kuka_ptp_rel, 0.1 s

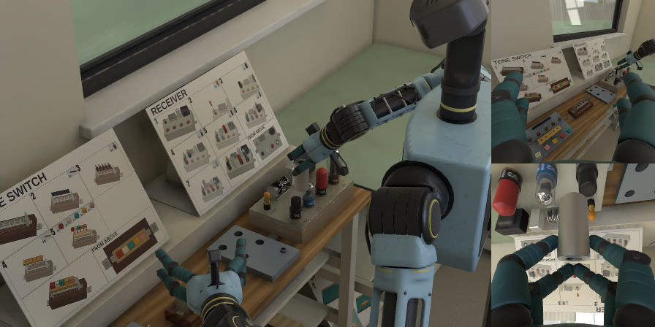R joints 28 75 -53 130 20 -70 -8, 474 -316 198, 65 -20 -73, 30 95 0, 29, tips 19 -22 130, 19 24 131, -19 6 126, -19 -5 126. L joints -13 26 59 117 -61 91 -143, 361 375 420, 63 -78 -7, -78 -63 -2, 112, tips 19 66 131, 19 -66 131, -19 -66 131, -19 66 131. Torso joints 809. Base. Camera -176 1293 1241, 38 -77 -52, -90 -43 -2

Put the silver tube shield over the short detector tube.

R: PTP_REL {A1 -0.41, A2 0.78, A3 0.18, A4 -0.46, A5 0.19, A6 0.52, A7 0.89}
R: GRIP(15.0)
